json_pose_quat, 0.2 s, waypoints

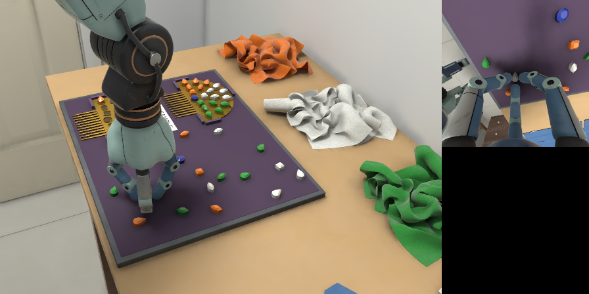R 406 94 833, 0 0 -100, 68 -73 0, 15, tips 0 -16 146, 14 8 145, -13 7 146. Base. Camera 278 -388 1335, 36 69 -63, 90 -43 3
{"arm": {"position": [0.406, 0.094, 0.833], "rotation": [0.000, 0.931, 0.364, -0.001], "gripper": 0.015, "thumb": [0.000, -0.016, 0.146], "index": [0.014, 0.008, 0.145], "middle": [-0.013, 0.007, 0.146]}, "base": [0.000, 0.000, 0.000]}

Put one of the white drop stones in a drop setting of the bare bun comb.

{"arm": {"position": [0.406, 0.094, 0.828], "rotation": [0.001, 0.931, 0.365, 0.000], "gripper": 0.014, "middle": [-0.012, 0.007, 0.146]}}
